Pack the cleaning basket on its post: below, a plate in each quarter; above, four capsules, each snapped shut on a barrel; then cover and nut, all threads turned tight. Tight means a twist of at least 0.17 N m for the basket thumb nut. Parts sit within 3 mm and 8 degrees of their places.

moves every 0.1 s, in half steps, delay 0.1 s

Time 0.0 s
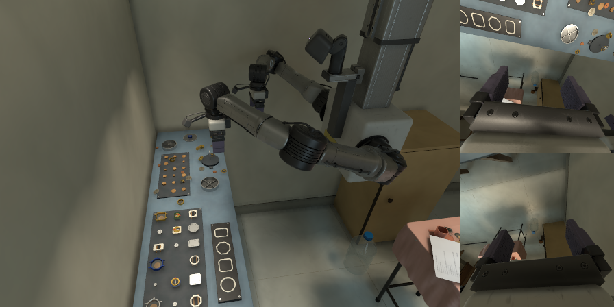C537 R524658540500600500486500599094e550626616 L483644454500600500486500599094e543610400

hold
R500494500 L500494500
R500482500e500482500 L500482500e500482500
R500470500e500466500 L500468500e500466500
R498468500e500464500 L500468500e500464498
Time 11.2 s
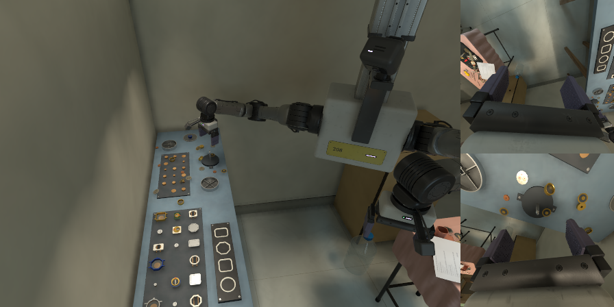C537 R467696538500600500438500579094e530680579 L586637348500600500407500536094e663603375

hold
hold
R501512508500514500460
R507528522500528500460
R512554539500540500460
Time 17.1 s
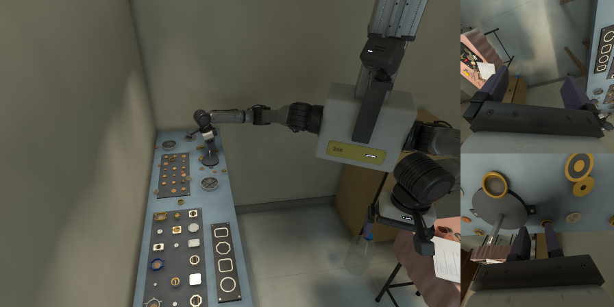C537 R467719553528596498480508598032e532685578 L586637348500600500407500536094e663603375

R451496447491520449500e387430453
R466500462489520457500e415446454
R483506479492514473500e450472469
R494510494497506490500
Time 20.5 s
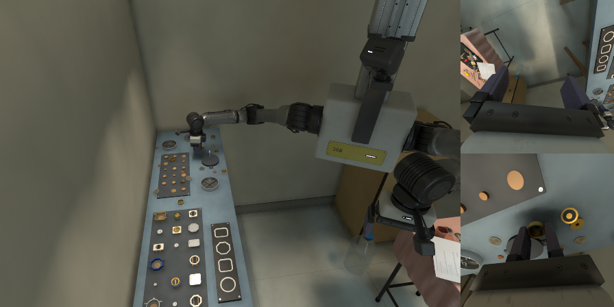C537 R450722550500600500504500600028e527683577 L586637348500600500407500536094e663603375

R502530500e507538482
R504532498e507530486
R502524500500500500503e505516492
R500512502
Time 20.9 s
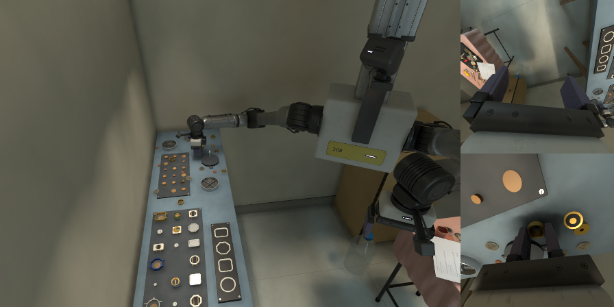C537 R450727550500600500504500600028e528688574 L586637348500600500407500536094e663603375

R500506500
hold
R500500500
hold
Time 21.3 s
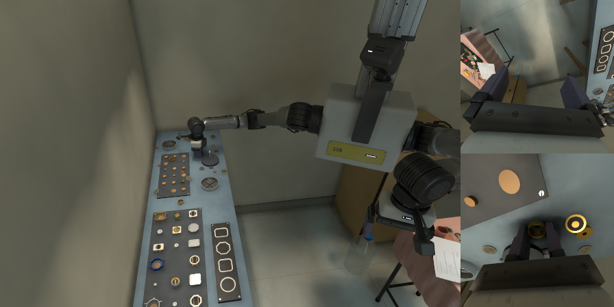C537 R450729550500600500504500600031e528689574 L586637348500600500407500536094e663603375

hold
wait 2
R500488500
R500476498500498500488
R503466486500490500500
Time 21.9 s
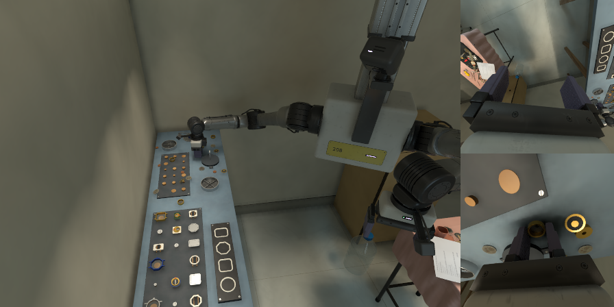C537 R450728550500600500504500600031e528689574 L586637348500600500407500536094e663603375

R510462469500480500500
R520474441500472500500
R527492418500466500500
R532500404498464498500
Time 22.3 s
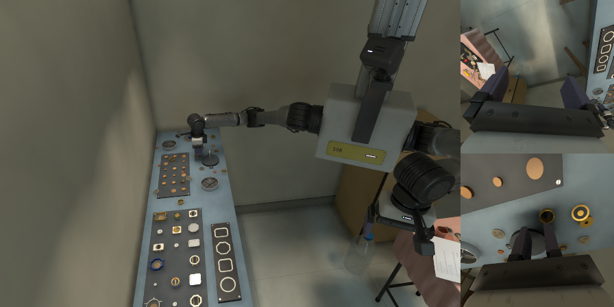C537 R452721543500600501490499600020e527687574 L586637348500600500407500536094e663603375

R533500400498464498500
R530500402500464500500
R532500402500464500500
R533500400498464500500
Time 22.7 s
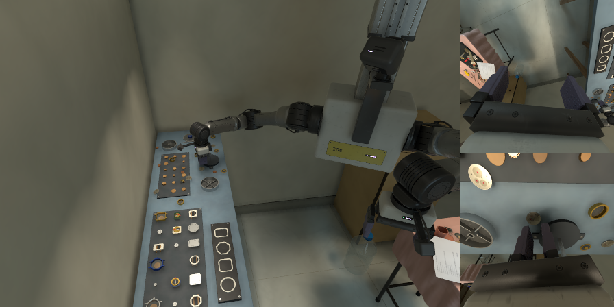C537 R459721521500600501464500593019e523688571 L586637348500600500407500536094e663603375

R532500402498464500500e458492475
R530500408500464500500
R528500416500466498500
R520500441498474498500
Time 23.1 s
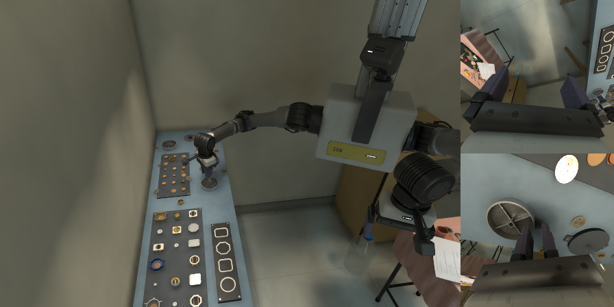C537 R466721500500600501440499580019e514686566 L586637348500600500407500536094e663603375

R510500469498480500500
R505500488
hold
R500500500500500500500
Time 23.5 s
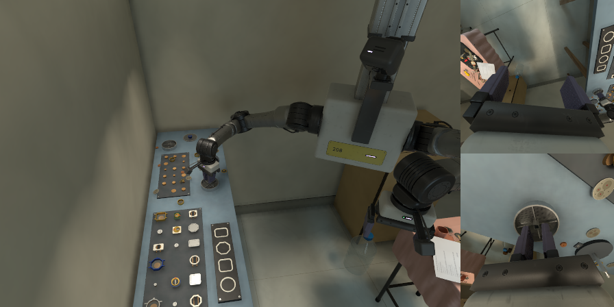C537 R469721491500600500428500570019e509685562 L586637348500600500407500536094e663603375

hold
R500502502
R498512500
R498524498
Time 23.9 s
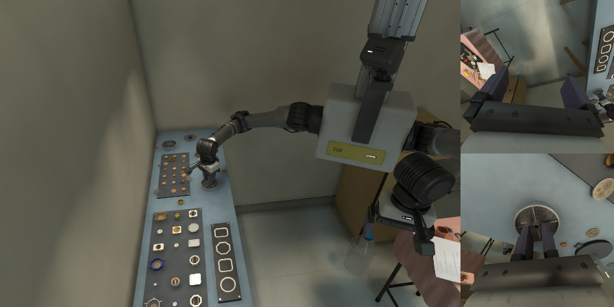C537 R469722491500600500428500570019e509685562 L586637348500600500407500536094e663603375

R500526498
R502522498500500500489
R500514500
hold
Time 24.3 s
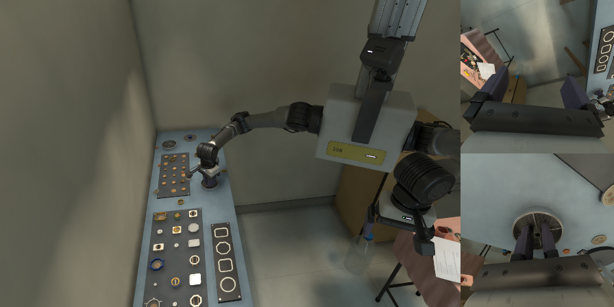C537 R469727491500600500428500569019e509686562 L586637348500600500407500536094e663603375

hold
hold
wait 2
R500490500
R500474500
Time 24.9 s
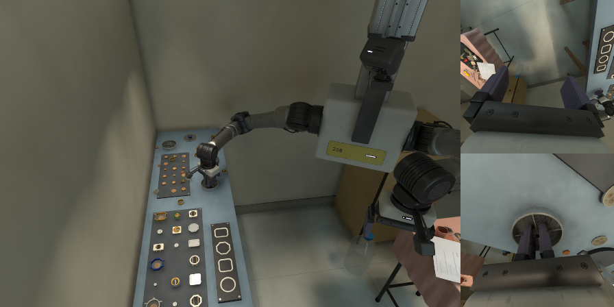C537 R469727491500600500428500570011e509686562 L586637348500600500407500536094e663603375

R500450504500504500500
R497430514500510500500
R497426542500520500500
R495438570500532498500
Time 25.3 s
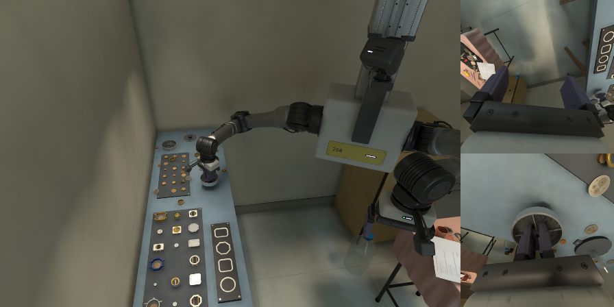C537 R469717492500600500431500572011e509685563 L586637348500600500407500536094e663603375

R496462592500536498500
R495486604502538500500
R495498608502538500500e566506540
R493500606502538500500e562502536
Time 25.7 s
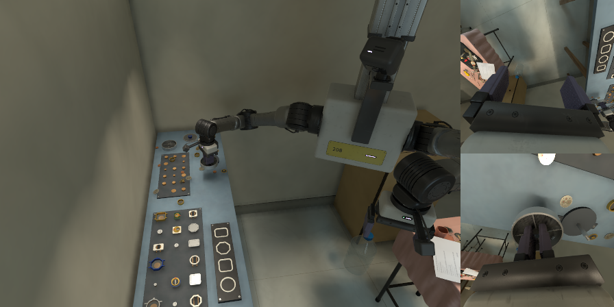C537 R468708511500600500451500587011e519687570 L586637348500600500407500536094e663603375

R493500604500538500500e556502530
R494500594500536500500
R496500566502528500500
R498500536502520500500
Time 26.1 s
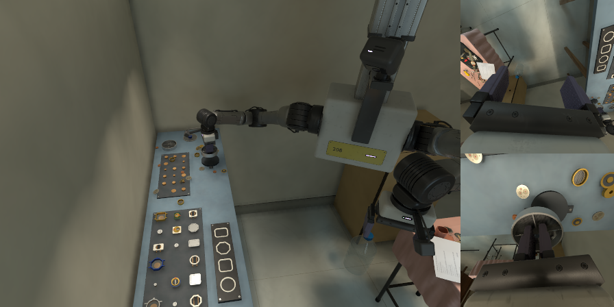C537 R467708535501600500480501598011e533687577 L586637348500600500407500536094e663603375

hold
R500500502500504500500
R500500500
hold
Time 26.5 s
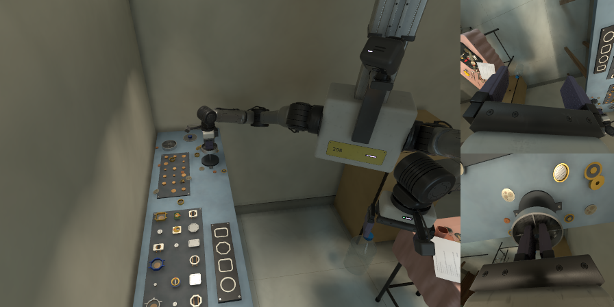C537 R467708538501600500487500599011e533688577 L586637348500600500407500536094e663603375

hold
R498504500
R498508500
R500510500
R502512500
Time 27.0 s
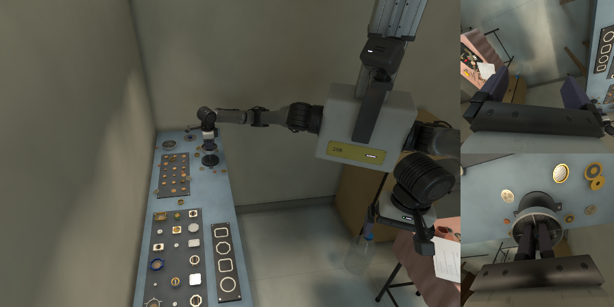C537 R467709538501600500487500599011e534688577 L586637348500600500407500536094e663603375

R500516500
R500516500
R500516500
R500518500
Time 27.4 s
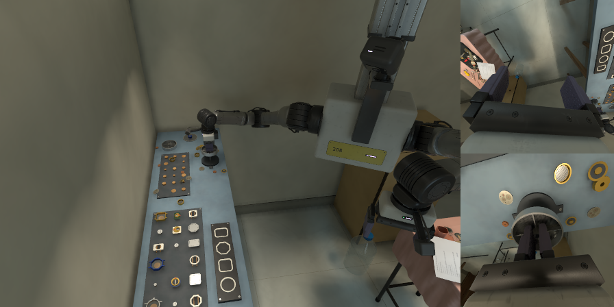C537 R467712538501600500487500599011e535689577 L586637348500600500407500536094e663603375

R500522500
R500528500
R500532500
R500532500
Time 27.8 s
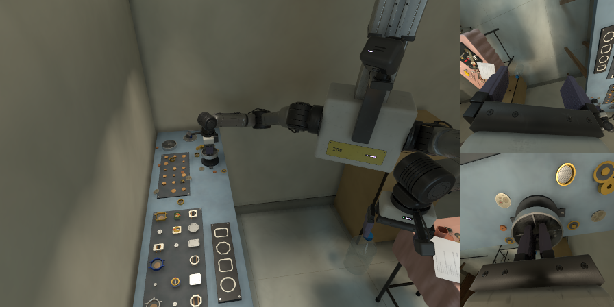C537 R467717538501600500487500599011e536691576 L586637348500600500407500536094e663603375

R500528500500500502500
R500524500500500502510
R500516500500500500504
R500510500
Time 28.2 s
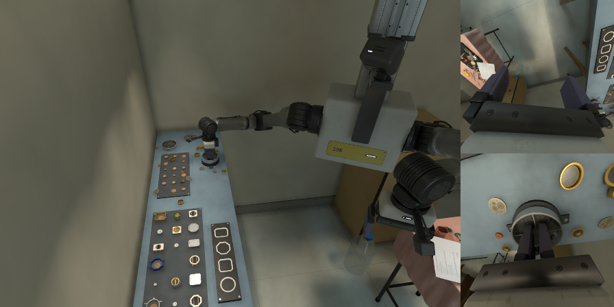C537 R467723538500600500487500599011e538693576 L586637348500600500407500536094e663603375

hold
R500502500
hold
hold
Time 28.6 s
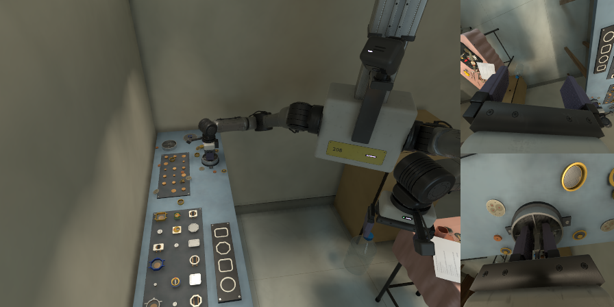C537 R467725538500600500487500599021e538693575 L586637348500600500407500536094e663603375

hold
hold
hold
hold
R500490500
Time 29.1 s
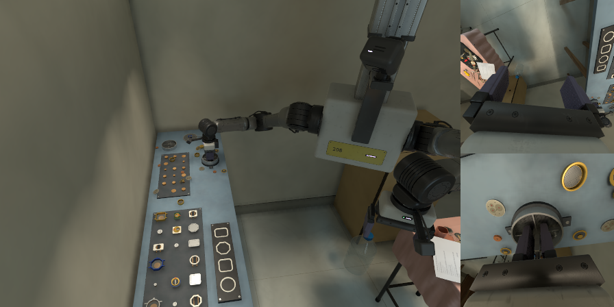C537 R467725538500600500487500599015e538693575 L586637348500600500407500536094e663603375

R500476500500500500522
R500454500
R498434498
R490432493
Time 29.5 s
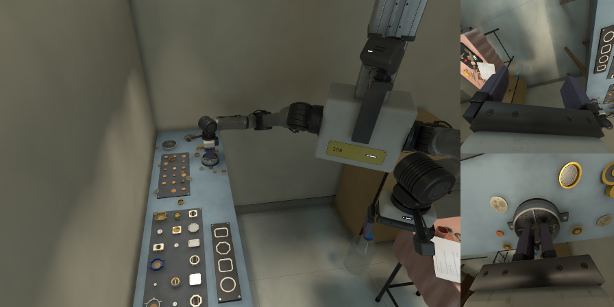C537 R467719538500600500487500599017e537692576 L586637348500600500407500536094e663603375

R481442483500500502500
R462464461500500504500
R442486442499500508500
R428496431499500510500
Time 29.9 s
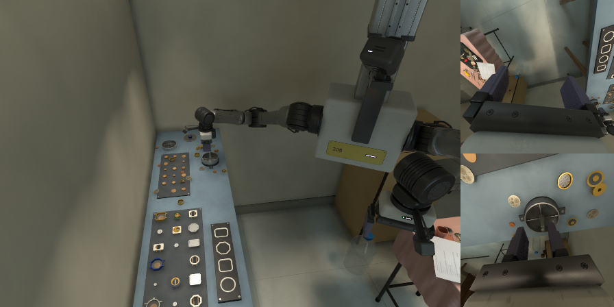C537 R461707532498600500487500599037e525687573 L586637348500600500407500536094e663603375

R424500429497500510500
R424500429497500508500
R425500427499500510500
R423500425499500510500e431472453
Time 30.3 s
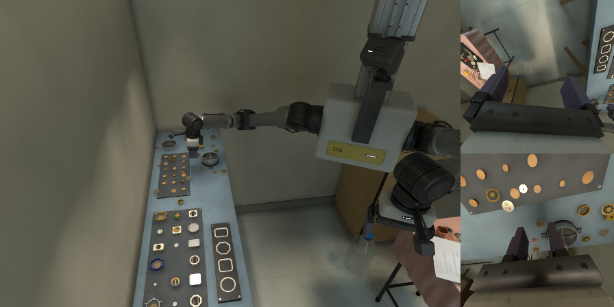C537 R446707519492600499487500599037e512686565 L586637348500600500407500536094e663603375

R423500427497498510500e435468452
R425500427497500510500e437466448
R425500425499500510500
R423502425499500510500
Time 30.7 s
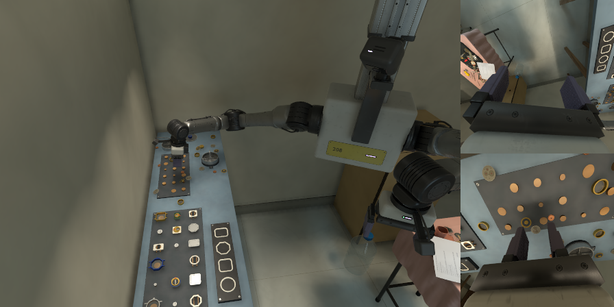C537 R429707503485599498487500599037e497679554 L586637348500600500407500536094e663603375

R423500427497500512500
R426500429497498510500
R432504431497498508500
R447518448497500508500e463436450
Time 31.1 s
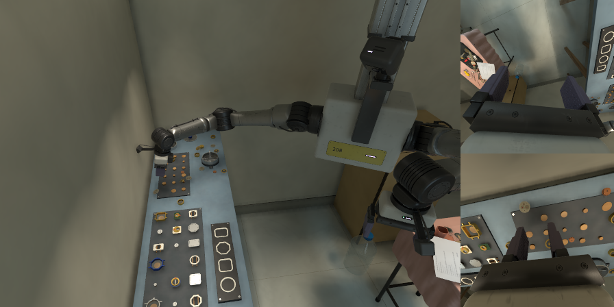C537 R413707487479598497487500599037e485668541 L586637348500600500407500536094e663603375

R466536470e476448464
R487560489500500502500e487472477
R498570498e495494486
R502556500e497502490
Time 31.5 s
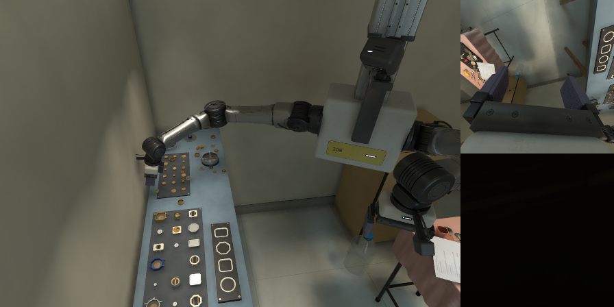C537 R404714479475597497487499599037e478657532 L586637348500600500407500536094e663603375

R500532500e497504492
R498514500
hold
hold
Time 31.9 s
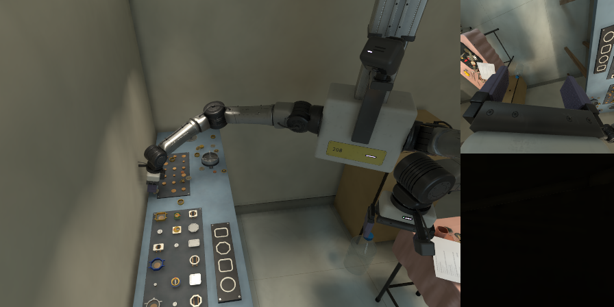C537 R404722479475597497487500599037e478657530 L586637348500600500407500536094e663603375

hold
hold
R498514502
R496526504
R498526502
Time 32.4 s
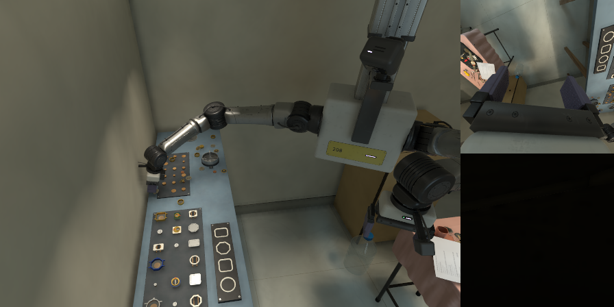C537 R404723479475597497487500599037e478659530 L586637348500600500407500536094e663603375

R500520500500500500488
R498512502
R500506500
R500502500
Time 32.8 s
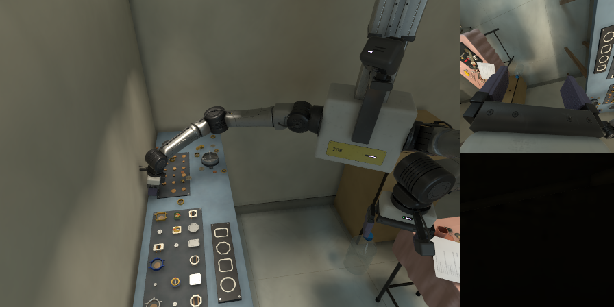C537 R404728480475597497487500599033e479663529 L586637348500600500407500536094e663603375

hold
hold
hold
hold
R502494500
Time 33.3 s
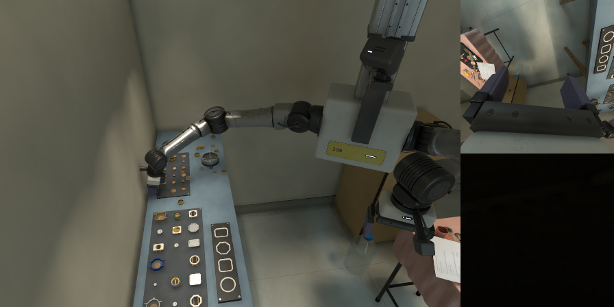C537 R404728480475597497487500599028e479663529 L586637348500600500407500536094e663603375

R504484500
R502462500e497462510
R502442500e503476516
R508438505500498502500e510506527
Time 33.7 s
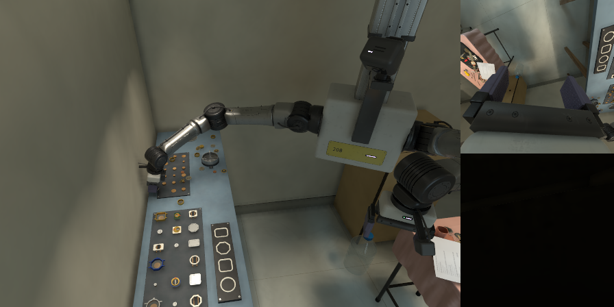C537 R404722480475597497487500599028e478659530 L586637348500600500407500536094e663603375

R513444513500496502500e516524533
R523448522500492502500
R536442534498486504500
R549444549498482506500
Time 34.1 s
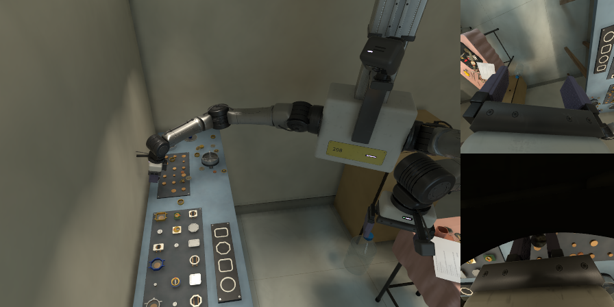C537 R409707484473596494480500598028e484666540 L586637348500600500407500536094e663603375

R558460560499480508500
R564476564499478508500
R566490564497478508500
R566500564495476508500
